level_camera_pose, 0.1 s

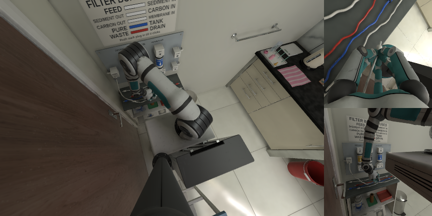R -75 929 486, 50 83 26, 20 18 -96, 8, tips 0 -12 145, 10 -4 145, 6 8 145, -7 12 146, -12 -6 145. Base. Camera 1013, 0 93 36, 100 0 0
R481732372550583526520518404008t500500500i500500500m500500500r500500500l500500500 B500500500

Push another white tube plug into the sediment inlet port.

R477725373547582533533518407000t500502499i496502497m498496497r503493497l506504497
